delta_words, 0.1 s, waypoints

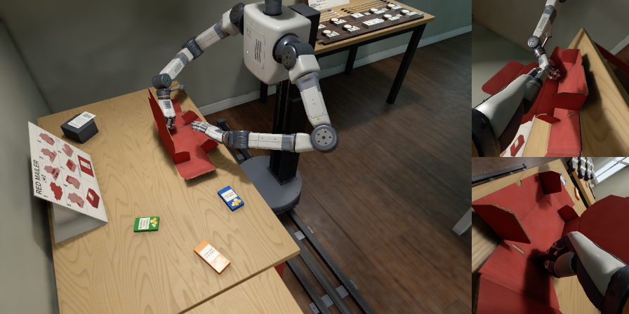R -348 1003 1221, -21 97 -11, 45 -1 -89, 0, tips 17 42 123, 22 55 126, 1 52 124, -10 43 56, -22 42 51. L -146 960 1048, -59 80 9, 53 47 -71, 30, tips 57 -103 74, 27 -143 97, 4 -154 102, -18 -145 97, -40 -123 85. Base. Camera 1041, -1 71 71, 100 1 0

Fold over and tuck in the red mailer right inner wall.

R left 2 down 7 away 2 tipaway 1 tipright 1t503524488i498485494m504487494r500500500l500500500 L right 4 down 34 near 17 tipnear 1 ccw 1 tipleft 4 close 1t498499500i500500500m500501500r500501500l500501501 B500500500
